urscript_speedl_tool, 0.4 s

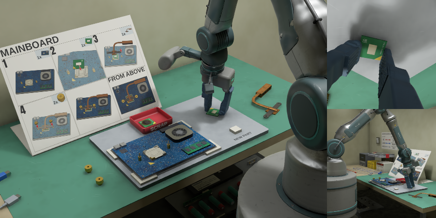R 102 681 1210, -4 97 24, -87 -15 46, 32. Camera 710, -3 49 87, 100 5 0

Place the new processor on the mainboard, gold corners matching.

speedl(in_tool([-0.001, 0.002, -0.018, 0.00, 0.00, 0.00]), a=5)
rq_move(180)
